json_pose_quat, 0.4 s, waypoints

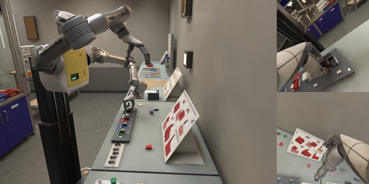R 541 -23 1334, 0 0 -100, 100 0 0, 104, tips 9 -10 133, 25 112 135, 7 113 135, -11 113 131. L 342 309 889, 0 0 -100, 97 25 0, 13, tips 15 -30 134, 17 -69 136, 7 -48 68, -12 -46 60. Base. Camera 878 -979 1475, -31 90 -30, 95 32 -3
{"right": {"position": [0.541, -0.023, 1.334], "rotation": [0.000, -0.707, -0.707, 0.002], "gripper": 0.104, "thumb": [0.009, -0.010, 0.133], "index": [0.025, 0.112, 0.135], "middle": [0.007, 0.113, 0.135], "ring": [-0.011, 0.113, 0.131]}, "left": {"position": [0.342, 0.309, 0.889], "rotation": [0.002, -0.614, -0.789, -0.001], "gripper": 0.013, "thumb": [0.015, -0.030, 0.134], "index": [0.017, -0.069, 0.136], "middle": [0.007, -0.048, 0.068], "ring": [-0.012, -0.046, 0.060]}, "base": [0.000, 0.000, 0.000]}

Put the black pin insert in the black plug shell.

{"right": {"rotation": [0.000, -0.707, -0.707, 0.001]}, "left": {"gripper": 0.016, "thumb": [0.015, -0.027, 0.134], "index": [0.016, -0.073, 0.135]}}
